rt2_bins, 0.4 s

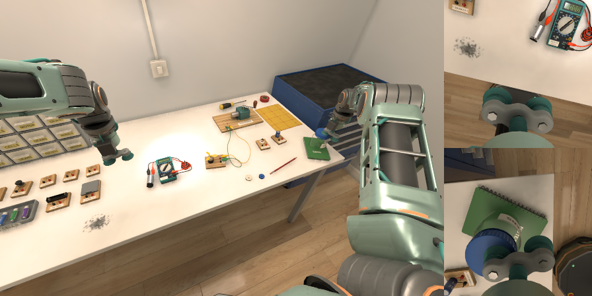R 529 -714 858, 3 0 -100, -99 -17 -3, 0. L 569 106 1011, 0 0 -100, 0 -100 0, 40. Camera 126 -31 1410, 66 -27 -70, -38 -93 0

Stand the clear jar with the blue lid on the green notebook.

0 135 154 165 128 115 125 0 128 128 128 128 128 128 0
